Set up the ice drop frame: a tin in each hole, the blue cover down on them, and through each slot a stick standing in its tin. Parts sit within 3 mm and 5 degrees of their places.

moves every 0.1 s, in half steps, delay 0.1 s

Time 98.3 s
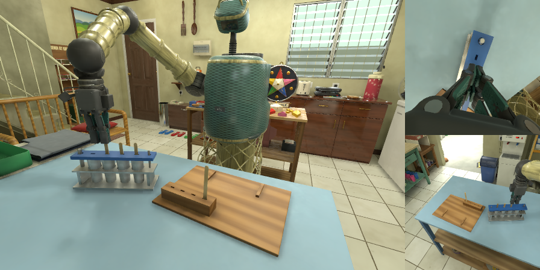C519 R424553392500600501500499600001e411450503

R500510500
R502504499
R502502499500500500516
hold
R500502500
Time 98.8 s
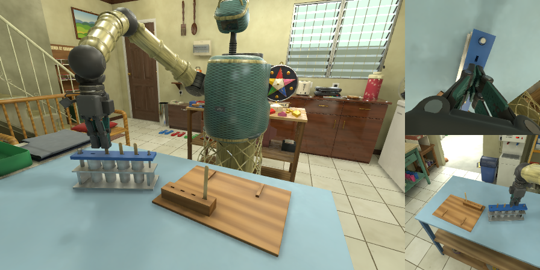C519 R424555392500600501501499600018e411451503

hold
R503498501
hold
hold
R502484499
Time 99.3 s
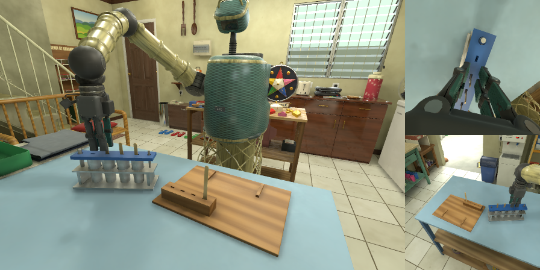C519 R424555392500600501501499600022e411451503

R508468498
R529454490500504500500
R553452479500510500500e534478488
R576468468499514503500e548482471
R593488461499518503500e560486457
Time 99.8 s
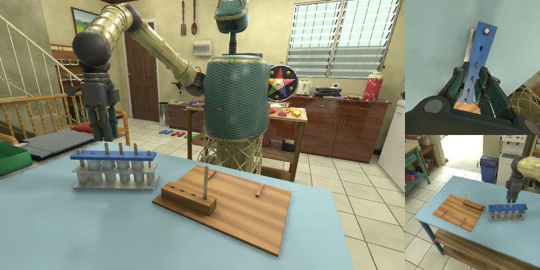C519 R432545389500600500506500600022e415447502

R603498458501518502500e568488450
R604498457501518502500e570492449
R603500458500520500500e571496451
R602500461500520500500e573498454
R602500461499518503500e575502453
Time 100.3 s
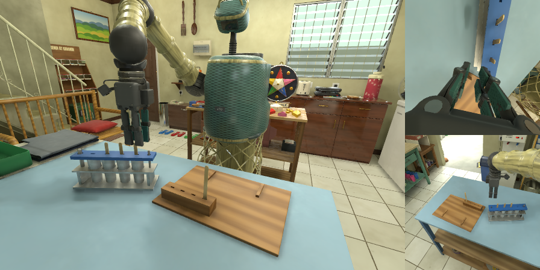C519 R459545378499600501523499597022e434444489

R603500458499518503500
R603502458500518500500
R601506459500518500500e577514457
R596508462500518500500e570520458
R589510466500516500500e566522463
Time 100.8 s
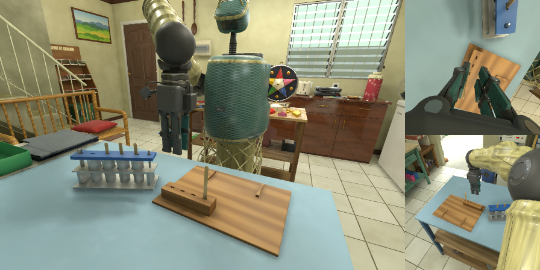C519 R490546366497600502541499591022e459447474

R571510471498512501500e555518471
R551508480498510501500e539514480
R526506490
R511506496500502500500
hold
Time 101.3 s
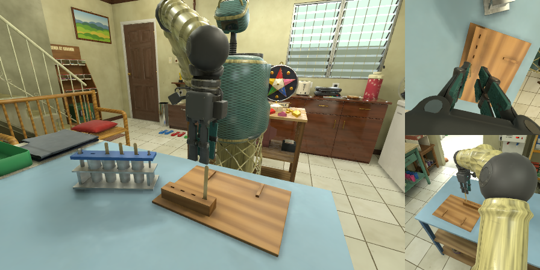C519 R502548362496600502548500588022e469451469

hold
hold
R497506499
R497514499
R497524499
R497528499
